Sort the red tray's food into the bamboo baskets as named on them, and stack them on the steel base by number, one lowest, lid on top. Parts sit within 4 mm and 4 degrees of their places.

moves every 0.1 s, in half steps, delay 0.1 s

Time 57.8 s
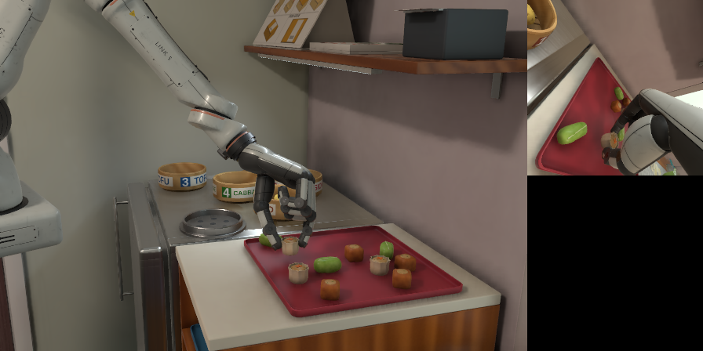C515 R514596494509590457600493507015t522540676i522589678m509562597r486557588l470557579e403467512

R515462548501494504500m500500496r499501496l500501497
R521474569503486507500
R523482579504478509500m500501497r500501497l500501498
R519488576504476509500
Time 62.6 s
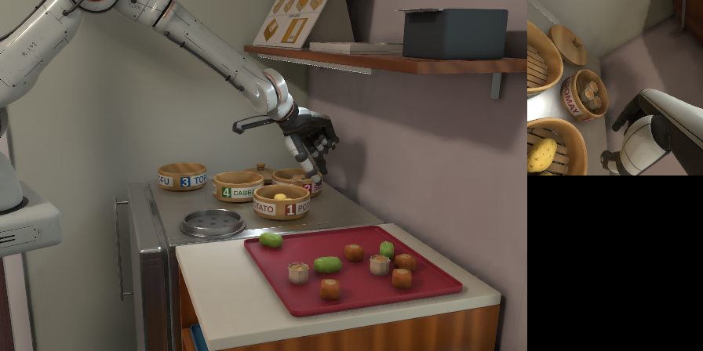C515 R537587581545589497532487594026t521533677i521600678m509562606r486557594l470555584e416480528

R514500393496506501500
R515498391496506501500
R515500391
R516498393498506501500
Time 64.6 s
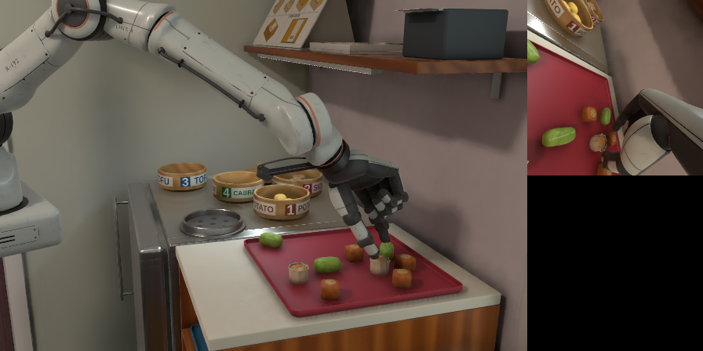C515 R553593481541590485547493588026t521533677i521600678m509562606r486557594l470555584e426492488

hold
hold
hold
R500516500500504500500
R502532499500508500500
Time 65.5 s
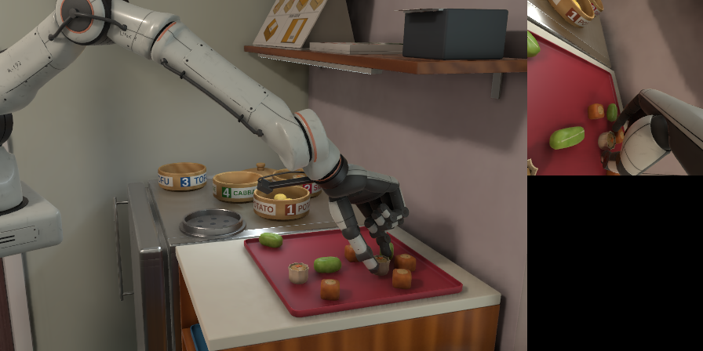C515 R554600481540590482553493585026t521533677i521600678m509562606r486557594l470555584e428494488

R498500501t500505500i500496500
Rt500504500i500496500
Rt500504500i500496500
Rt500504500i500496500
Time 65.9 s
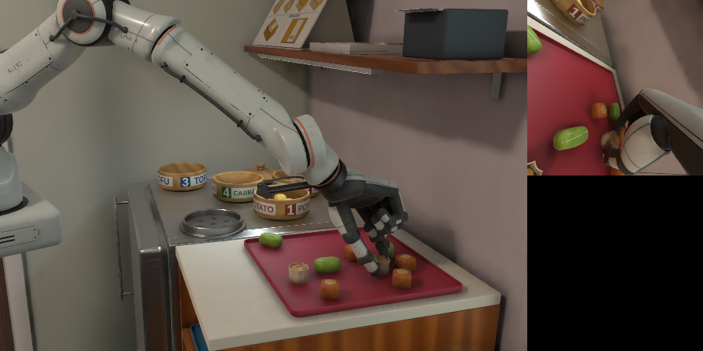C515 R554602481540590482553493584017t522540677i522596678m509562606r486557594l470555584e428494488

R498498501t500500499i499500500
Rt500503499i500496499m500500499r500500499l500500499
R498494501t500506498i500494498m500499495r500500496l501500496
R498478501i501494499
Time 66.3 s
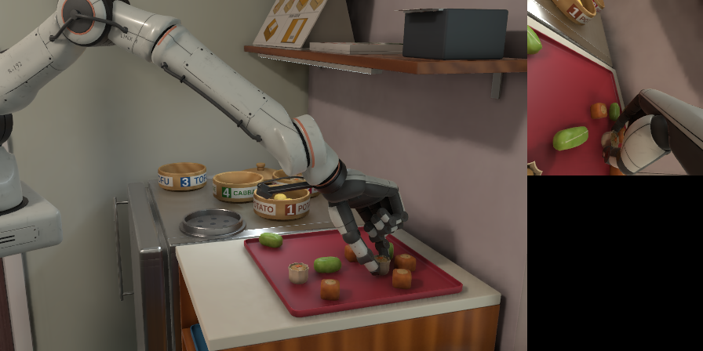C515 R554602481540590482553493584014t522542676i521594678m509562605r486557593l470555584e428494488

R496460501m500500495r500500496l501501496
R494450511m500500495r499500496l501501496
R487454527501502502500r499500496
R479460551504510505500m500500496r500501496l500501497
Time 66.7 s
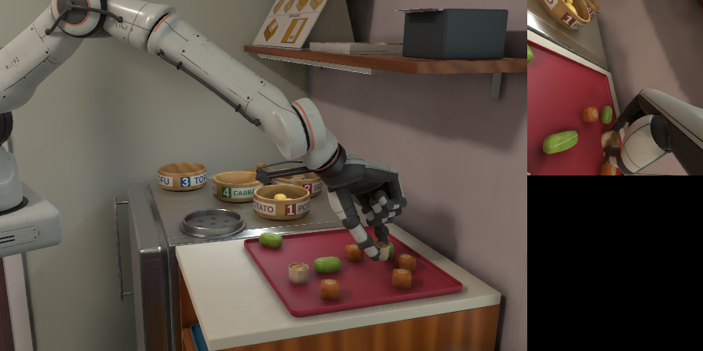C515 R553594482541590482553493584013t521543676i522593678m509561598r486557587l470556578e426491489

R469466574507516508500m500500496r500501496l500501497
R465470587509524512500
R465474591511530513500m500501497r499501498l500501498
R467476590512532515500
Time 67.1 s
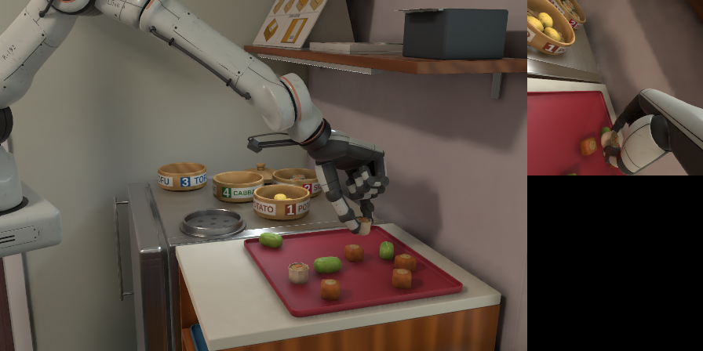C515 R546587499531593482566492575013t521543676i522593678m509561594r486558583l470558575e419481497

R466476589512532515500m500502498r500502499
R469476585512530515500
R469480581512528515500
R473484579511528513500
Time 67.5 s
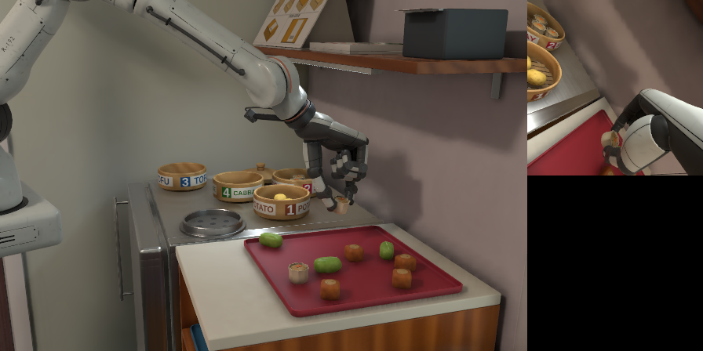C515 R539583518517597485582494557014t521543676i522593678m509563591r486560582l469558574e413475507

R475486579513528512500
R477490578513528512500
R480492581511528513500
R483496582511528513500
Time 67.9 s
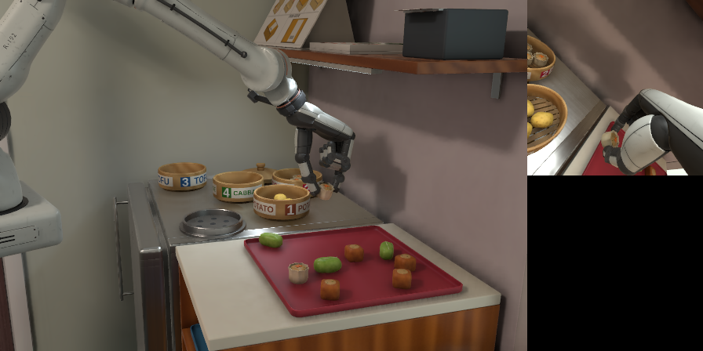C515 R533582535505600492593498537014t521543676i522593678m509563591r486560582l469558574e410472514

R485502588509528512500
R486506589506528510500
R487504582497522503500
R487504572487514494500
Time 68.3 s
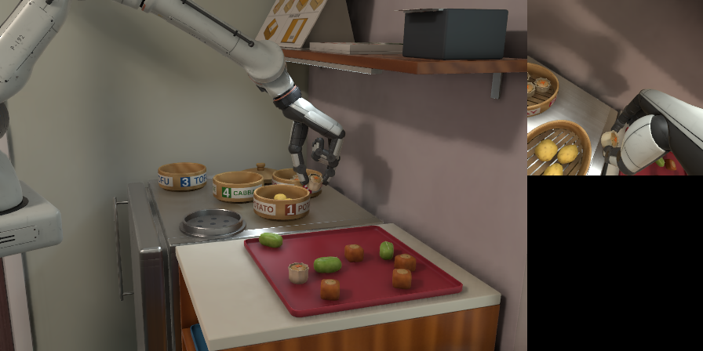C515 R530583554496600497598505517014t521543676i522593678m509563591r486560582l469558574e410473522

R488502567481510490500
R486504572479512491500
R487504582476514488500
R487504591473514487500
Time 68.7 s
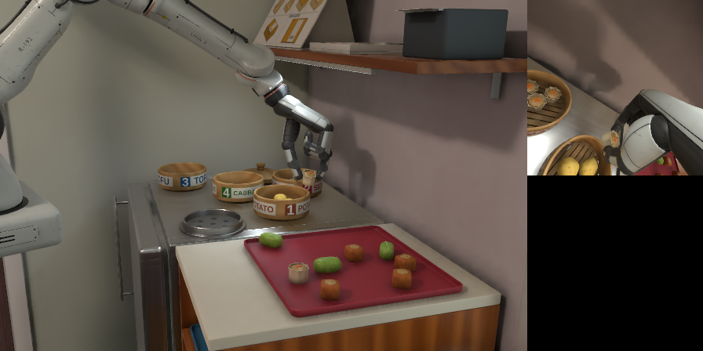C515 R528584569501599483600500507014t521543676i522593678m509563591r486560582l469558574e409475532

R486502600471516486500
R483504604469516486500
R484506601471514488500
R485512592479512491500
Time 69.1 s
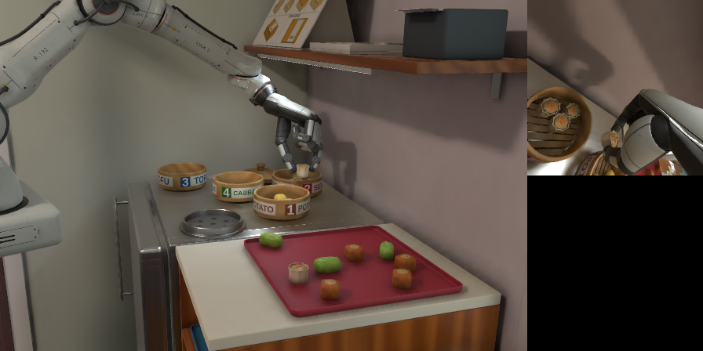C515 R525584590508593463599490496014t521543676i522593678m509563591r486560582l469558574e411485550

R488518567488506496500
R491530542495502498500
R496544517t501505499i500494498r499501499
R499550503
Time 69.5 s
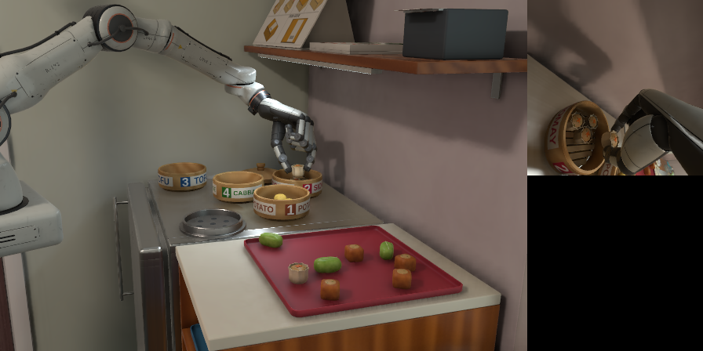C515 R523589604509589455599486492014t521543676i522593678m509563591r486560582l469558574e413499563

R502544499
R503532501t501503500i501497500
R501522502t500501500i501500500
R500512500t499500500i500501500
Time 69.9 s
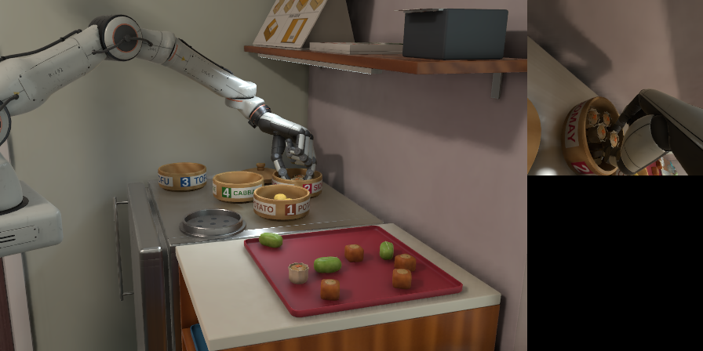C515 R524598604509589455599486492015t522542676i522593678m509563591r485560582l469558574e415504565

Rt500499500i500502500
R499500498t500498500i500502500
Rt500498500i500502500
hold
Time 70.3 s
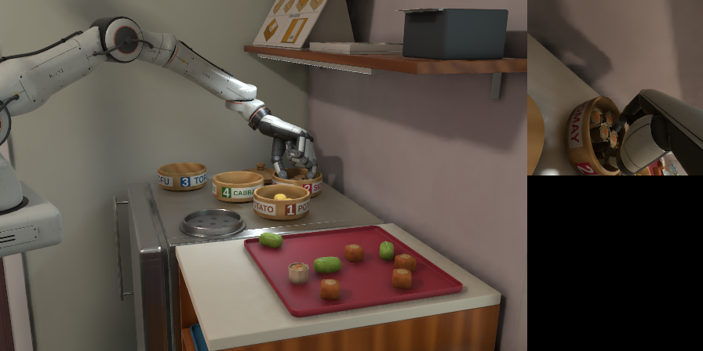C515 R524599605509589455599486492017t522541677i522595678m509563591r485560582l469558574e415505565

Rt500497500m500499504r500499502l500499502
Rm500499508l501497504
R499498496m499500509r501496506l501496505
Rt500499500r500498509l501499507
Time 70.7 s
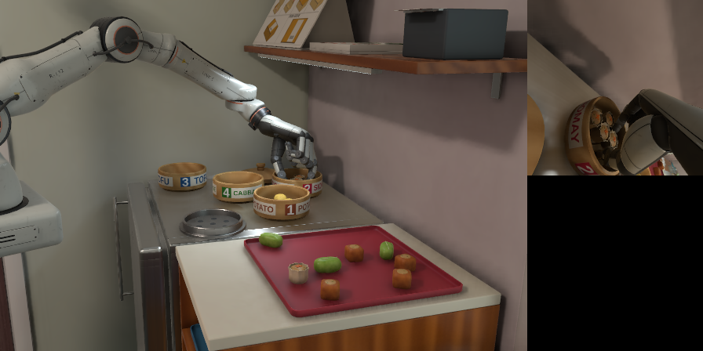C515 R524599604509589455599486492020t521538677i522597678m509562597r486559584l469556577e415505565

R500498496t500499500m500500503r500499507l501500505
Rm500500503r500501505l500501504
Rm500500503r500500503l500500502
Rm500500503
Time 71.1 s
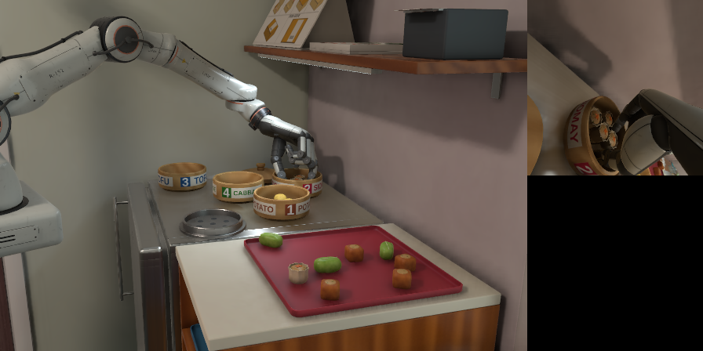C515 R524599604509589455599486492021t521537677i522597678m509562602r486557592l469555583e415505565

R497482499m500500503l501500501
R497464499t500497500i499502500
R499448492t500496500i499503500
R499446481501500502500
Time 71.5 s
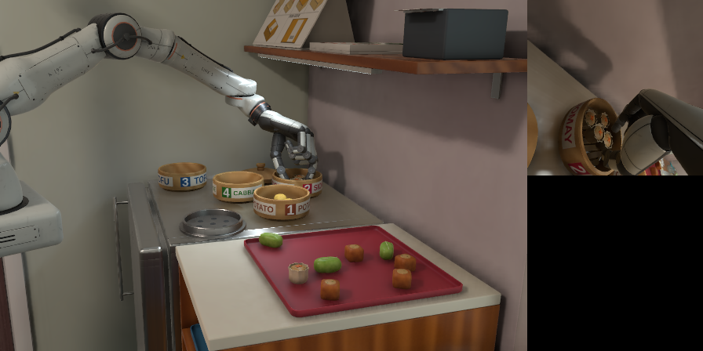C515 R524594604509589455599486492023t521535677i522598678m509562605r486557594l470555584e414504565

R496452452504498505500
R494464420510496509500
R493472395517496515500
R493480384521494522500
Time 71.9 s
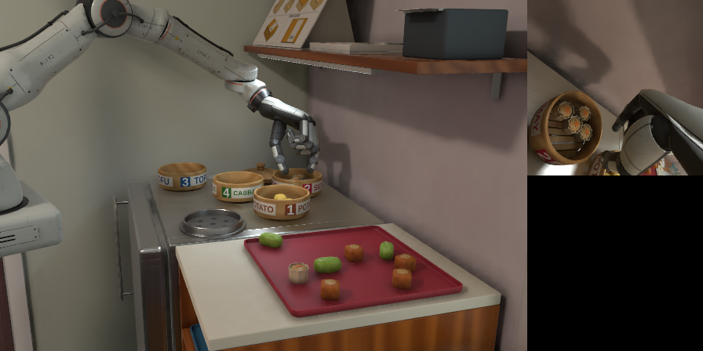C515 R523586592506591460599491494027t521533677i521600678m509562605r486557594l470555584e412492557

R492484383524490523500
R494486382524490523500
R494486380525492525500
R494488382525492525500
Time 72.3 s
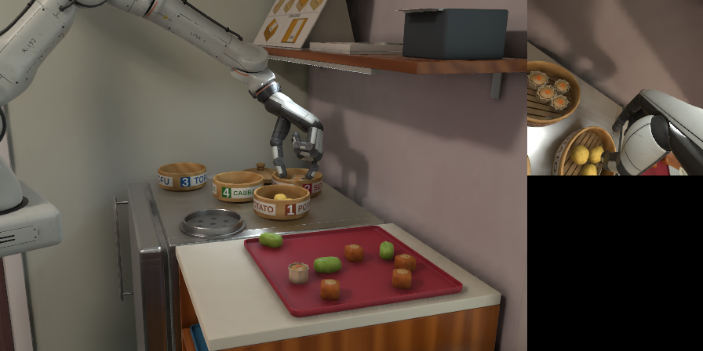C515 R521583567492597476600508501027t521533677i521600678m509562605r486557594l470555584e409477538

R496492381524492523500
R495500379524490523500
R492506381527488513500
R491508383529488502500
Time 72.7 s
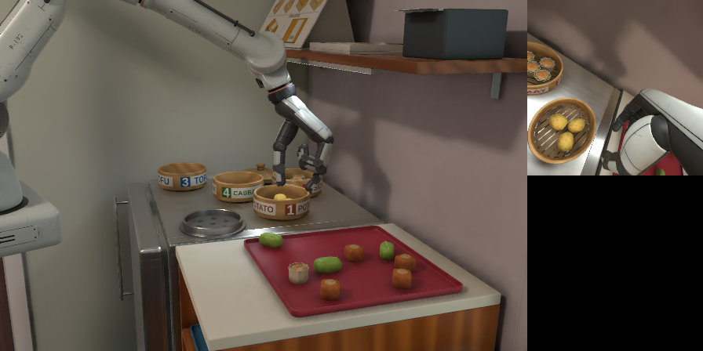C515 R519583543477597492596524512027t521533677i521600678m509562605r486557594l470555584e409472522

R488512387528488493500
R487518391527490492500
R488518397524490490500
R490516399524488490500
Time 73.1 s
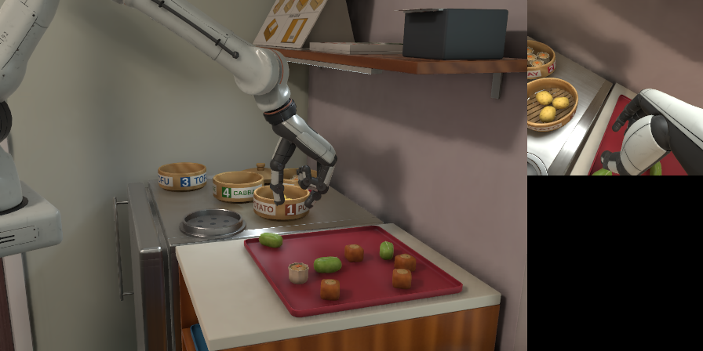C515 R517586520482598510595515526027t521533677i521600678m509562605r486557594l470555584e408471508

R492516398526488490500
R494516391528488489500
R496516386530488488500
R498514385530486488500
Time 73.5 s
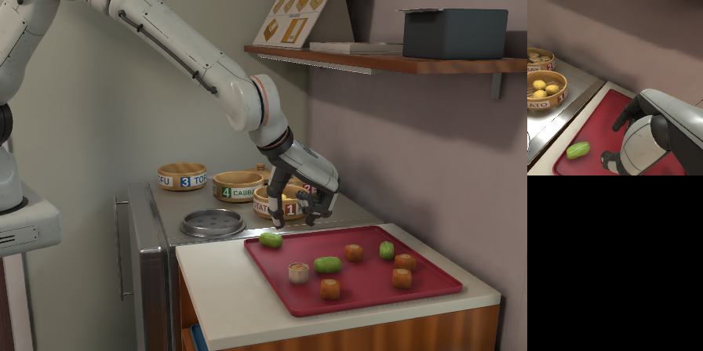C515 R516589497488595528593501536027t521533677i521600678m509562605r486557594l470555584e411475493

R497512389528486489500
R499510404520490492500
R498508423512494497500
R499504449506498500500
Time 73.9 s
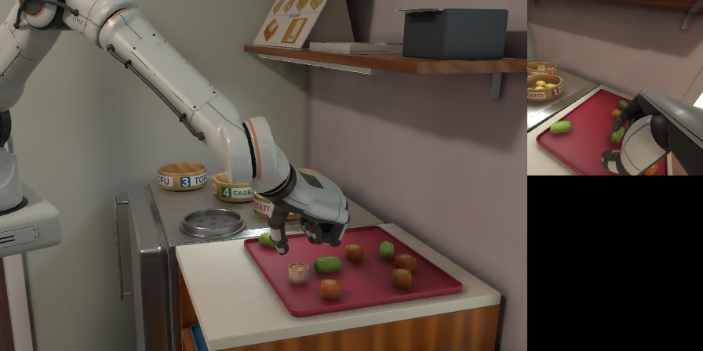C515 R517592475492590543589487543027t521533677i521600678m509562605r486557594l470555584e417488476

R499502470
R499502487
hold
hold
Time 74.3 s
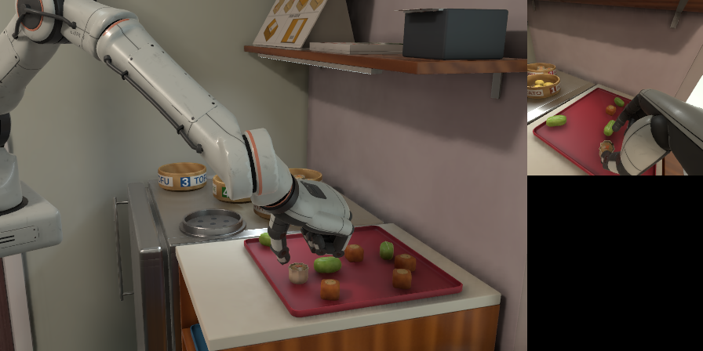C515 R517592469492589545589486543027t521533677i521600678m509562605r486557594l470555584e419493470

R498498501
hold
hold
R497498503
R498498505
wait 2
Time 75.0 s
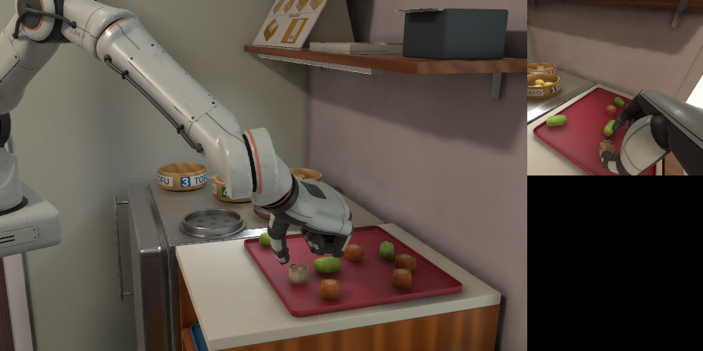C515 R517592469492589545589486543027t521533677i521600678m509562605r486557594l470555584e419493471

hold
R496502506
R493508509
R493518509
R497526503
